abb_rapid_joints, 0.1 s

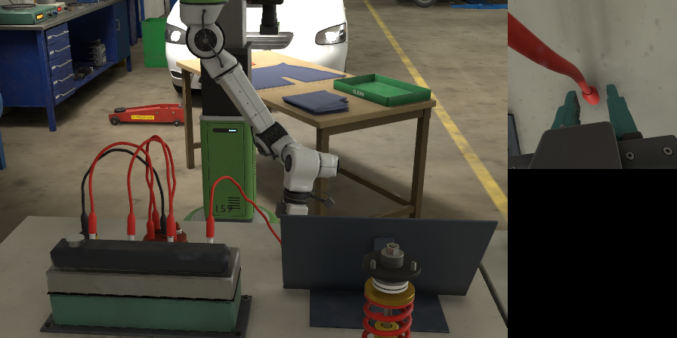R joints -100 30 72 93 -39 -96 99, 682 262 795, 15 -12 -98, -96 -24 -12, 36. Torso joints 483. Base. Camera 2138 318 1578, -93 -9 -36, -9 100 -1
MoveAbsJ [-99.9,30.2,72.3,93.3,-39.4,-96.5,98.6], vmax, fine, tool0;
g_MoveTo 35.9;
Set_torso [483.1];
Set_base [0.0,0.0,0.0];

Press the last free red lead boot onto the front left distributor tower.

MoveAbsJ [-99.8,29.9,72.5,92.9,-38.9,-95.9,98.8], vmax, fine, tool0;
g_MoveTo 0.0;
